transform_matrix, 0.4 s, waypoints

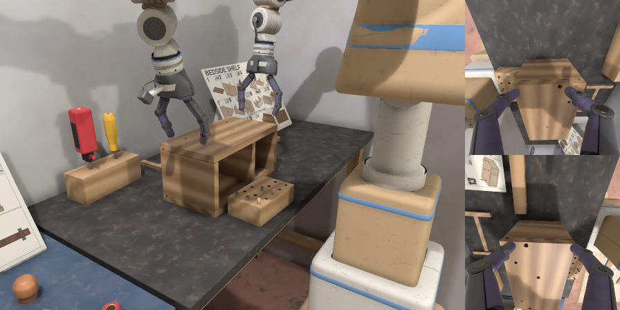R 400 -87 186, 0 13 -99, -100 -1 0, 92, tips 0 -54 146, 0 55 147. L 394 235 191, 0 -26 -97, 100 1 -1, 75, tips 0 45 146, 0 -46 146. Base. Camera -110 800 430, 52 -77 -36, -83 -56 0
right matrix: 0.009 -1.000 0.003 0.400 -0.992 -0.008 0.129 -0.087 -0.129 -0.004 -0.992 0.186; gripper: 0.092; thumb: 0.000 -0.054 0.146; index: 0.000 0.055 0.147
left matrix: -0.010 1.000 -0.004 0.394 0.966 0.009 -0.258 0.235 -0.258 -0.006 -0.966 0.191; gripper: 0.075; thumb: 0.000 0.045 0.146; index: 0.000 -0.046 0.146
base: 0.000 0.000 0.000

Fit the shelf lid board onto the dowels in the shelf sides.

right matrix: 0.000 -1.000 0.001 0.381 -1.000 0.000 0.004 -0.066 -0.004 -0.001 -1.000 0.198; gripper: 0.063; thumb: 0.000 -0.044 0.146; index: 0.000 0.035 0.147
left matrix: -0.004 1.000 -0.004 0.378 1.000 0.004 -0.006 0.215 -0.006 -0.004 -1.000 0.197; gripper: 0.052; thumb: 0.000 0.038 0.146; index: 0.000 -0.027 0.147
